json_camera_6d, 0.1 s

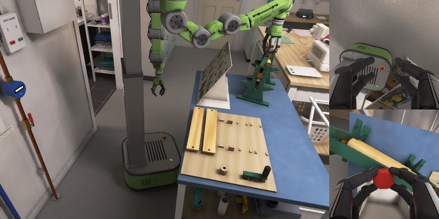R 615 -347 1329, -3 82 57, 4 57 -82, 19, tips 19 -18 144, 18 17 144, -18 18 144, -18 -20 145. L -59 -139 2008, -4 92 38, 91 -12 40, 40, tips 18 28 147, 18 -27 147, -18 -27 147, -18 27 147. Base. Camera 1574, 3 -82 -56
{"right": {"position": [0.615, -0.347, 1.329], "rotation": [0.999, 0.003, 0.051, 0.041, 0.566, -0.823], "gripper": 0.019, "thumb": [0.019, -0.018, 0.144], "index": [0.018, 0.017, 0.144], "middle": [-0.018, 0.018, 0.144], "ring": [-0.018, -0.020, 0.145]}, "left": {"position": [-0.059, -0.139, 2.008], "rotation": [-0.414, -0.364, 0.834, 0.909, -0.121, 0.398], "gripper": 0.040, "thumb": [0.018, 0.028, 0.147], "index": [0.018, -0.027, 0.147], "middle": [-0.018, -0.027, 0.147], "ring": [-0.018, 0.027, 0.147]}, "base": [0.000, 0.000, 0.000]}

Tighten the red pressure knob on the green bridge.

{"right": {"position": [0.616, -0.349, 1.329], "rotation": [0.881, 0.290, -0.373, -0.472, 0.486, -0.736], "gripper": 0.003, "thumb": [0.018, 0.011, 0.128], "index": [0.018, -0.023, 0.118], "middle": [-0.018, -0.024, 0.117], "ring": [-0.018, 0.025, 0.116]}, "left": {"position": [-0.058, -0.139, 2.008], "rotation": [-0.414, -0.364, 0.834, 0.909, -0.121, 0.398], "gripper": 0.040, "thumb": [0.018, 0.029, 0.147], "index": [0.018, -0.028, 0.147], "middle": [-0.018, -0.028, 0.147], "ring": [-0.018, 0.028, 0.147]}, "base": [0.000, 0.000, 0.000]}
